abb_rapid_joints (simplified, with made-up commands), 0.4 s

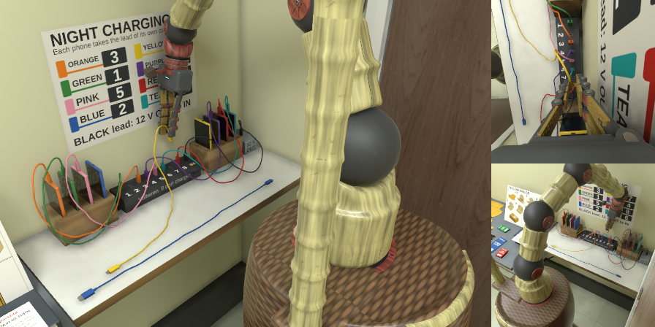R joints 14 26 28 78 16 50 66, 668 -93 171, 4 20 -98, 100 0 4, 14. Torso joints 260. Base. Camera -239 533 695, 60 -62 -51, -72 -70 0
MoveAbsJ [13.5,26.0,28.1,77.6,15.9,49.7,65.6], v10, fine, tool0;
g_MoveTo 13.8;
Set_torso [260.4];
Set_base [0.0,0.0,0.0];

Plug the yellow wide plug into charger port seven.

MoveAbsJ [13.2,29.8,30.6,76.8,18.2,44.3,63.2], v200, fine, tool0;
g_MoveTo 7.9;
Set_base [-0.1,0.1,0.0];
